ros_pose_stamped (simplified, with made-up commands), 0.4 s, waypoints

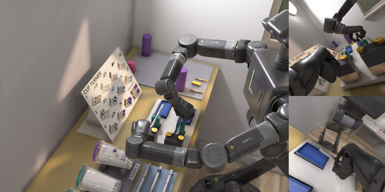R 341 -100 881, -5 -12 -99, -94 34 0, 0, tips 19 36 106, 19 56 107, 6 45 63, -10 43 56, -22 42 51. L 536 36 917, -16 -52 -84, 18 82 -55, 0, tips 21 -44 80, 17 -51 125, 6 -43 75, -10 -40 67, -22 -39 60. Base. Camera 669 1136 2029, -8 -77 -63, -100 6 6
right_pose: {position: {x: 0.3409, y: -0.1004, z: 0.8807}, orientation: {x: 0.571, y: -0.818, z: 0.037, w: 0.054}}
right_gripper: {position: 0.0000}
right_thumb: {thumb_x: 0.0185, thumb_y: 0.0362, thumb_z: 0.1058}
right_index: {index_x: 0.0186, index_y: 0.0563, index_z: 0.1072}
right_middle: {middle_x: 0.0063, middle_y: 0.0446, middle_z: 0.0628}
right_ring: {ring_x: -0.0103, ring_y: 0.0431, ring_z: 0.0561}
right_little: {little_x: -0.0219, little_y: 0.0416, little_z: 0.0513}
left_pose: {position: {x: 0.5363, y: 0.0361, z: 0.9169}, orientation: {x: -0.109, y: -0.952, z: 0.282, w: 0.051}}
left_gripper: {position: 0.0000}
left_thumb: {thumb_x: 0.0210, thumb_y: -0.0442, thumb_z: 0.0804}
left_index: {index_x: 0.0167, index_y: -0.0509, index_z: 0.1253}
left_middle: {middle_x: 0.0059, middle_y: -0.0434, middle_z: 0.0746}
left_ring: {ring_x: -0.0097, ring_y: -0.0403, ring_z: 0.0665}
left_little: {little_x: -0.0224, little_y: -0.0387, little_z: 0.0601}
base: {forward: 0.0000, left: 0.0000, turn_left: 0.000}

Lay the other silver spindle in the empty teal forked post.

right_pose: {position: {x: 0.3448, y: -0.0936, z: 0.8786}, orientation: {x: 0.571, y: -0.819, z: 0.031, w: 0.046}}
right_thumb: {thumb_x: 0.0199, thumb_y: 0.0542, thumb_z: 0.0958}
right_index: {index_x: 0.0236, index_y: 0.0363, index_z: 0.0903}
right_ring: {ring_x: -0.0107, ring_y: 0.0426, ring_z: 0.0556}
right_little: {little_x: -0.0212, little_y: 0.0408, little_z: 0.0521}
left_pose: {position: {x: 0.5347, y: 0.0358, z: 0.9020}, orientation: {x: -0.108, y: -0.955, z: 0.273, w: 0.054}}
left_thumb: {thumb_x: 0.0211, thumb_y: -0.0444, thumb_z: 0.0799}
left_index: {index_x: 0.0167, index_y: -0.0500, index_z: 0.1243}
left_middle: {middle_x: 0.0062, middle_y: -0.0434, middle_z: 0.0754}
left_ring: {ring_x: -0.0096, ring_y: -0.0401, ring_z: 0.0671}
left_little: {little_x: -0.0228, little_y: -0.0386, little_z: 0.0608}
